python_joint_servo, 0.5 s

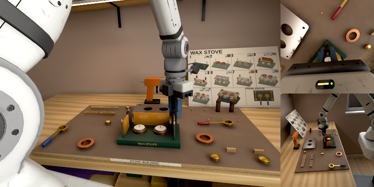R joints 15 34 113 0 33 22, 534 -130 78, 0 0 -100, -60 -80 0, 17. Torso joints 587. Base. Camera -13 -204 329, 90 33 -30, 32 -94 -6
arm.servo_j([0.269, 0.590, 1.964, 0.003, 0.583, 0.377])
arm.gripper.move(0.017)
torso.move(0.587)
base.move(0.000, 0.000, 0.000)

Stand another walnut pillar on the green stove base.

arm.gripper.move(0.032)
